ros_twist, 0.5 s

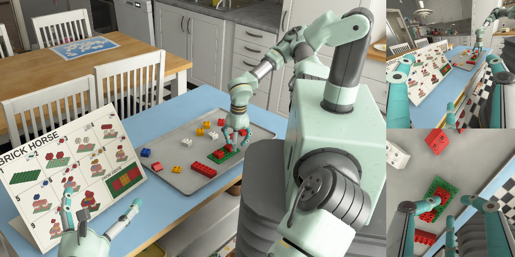R 250 -437 871, 0 0 -100, -85 52 0, 46, tips 0 -30 146, 27 15 147, -28 15 147. L 486 232 1116, 11 -98 -14, -91 -16 38, 142, tips 0 82 147, 71 -41 147, -71 -41 147. Base. Camera 203 729 1676, 15 -83 -54, -98 -19 1

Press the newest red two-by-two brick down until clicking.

right_twist: {linear: {x: -0.003, y: 0.001, z: -0.037}, angular: {x: 0.00, y: 0.00, z: 0.00}}
right_gripper: {position: 0.047}
right_thumb: {thumb_x: 0.000, thumb_y: -0.004, thumb_z: 0.002}
right_index: {index_x: 0.000, index_y: 0.000, index_z: 0.000}
right_middle: {middle_x: 0.000, middle_y: 0.002, middle_z: 0.000}
left_twist: {linear: {x: -0.001, y: 0.003, z: 0.000}, angular: {x: 0.00, y: 0.00, z: 0.00}}
left_gripper: {position: 0.142}
left_thumb: {thumb_x: 0.000, thumb_y: 0.000, thumb_z: 0.000}
left_index: {index_x: 0.000, index_y: 0.000, index_z: 0.000}
left_middle: {middle_x: 0.000, middle_y: 0.000, middle_z: 0.000}
cmd_vel: {linear: {x: 0.000, y: 0.000}, angular: {z: 0.000}}
